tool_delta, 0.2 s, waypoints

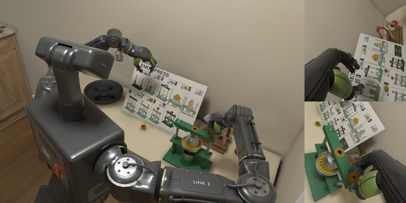R 299 741 744, 0 100 0, -13 0 99, 19, tips 14 29 124, 25 64 126, 5 63 125, -10 40 62, -21 39 56. L 13 644 1062, 22 95 22, -97 23 -2, 34, tips 14 -22 124, 24 -71 125, 6 -71 125, -10 -40 66, -21 -39 60. Base. Camera 977, 4 62 78, 100 -7 0

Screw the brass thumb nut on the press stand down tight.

R500500498500499532485t506537483i496478491m500482491r500500497l500501498 L500500500500500500501t500501500i500499500m500500500r500500500l500500500 B500500500
